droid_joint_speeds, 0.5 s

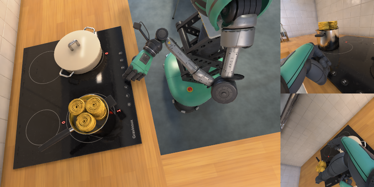R joints 109 25 -53 117 -126 85 -26, 451 88 1330, 37 91 -16, 87 -40 -28, 96, tips 15 -12 123, 21 106 124, 4 106 125, -13 107 122, -28 104 102. L joints 18 45 -30 137 -29 -98 105, 493 272 943, 71 11 -70, -32 -83 -46, 0, tips 21 -44 80, 17 -51 125, 6 -44 75, -10 -40 66, -22 -39 60. Torso joints 217. Camera 414 650 1619, 4 -38 -92, -98 18 -12

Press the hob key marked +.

[0.00, 0.00, 0.00, 0.00, 0.00, 0.00, 0.00, 0.00, 0.000, 0.000, 0.000, 0.000, 0.000, 0.000, 0.000, 0.000, 0.000, 0.000, 0.000, 0.000, 0.000, 0.000, 0.000, -0.27, 0.22, 0.23, -0.04, 0.12, 0.23, 0.20, 1.00, 0.000, 0.000, 0.000, 0.000, 0.000, 0.000, 0.000, 0.000, 0.000, 0.000, 0.000, 0.000, 0.000, 0.000, 0.000, -0.001]
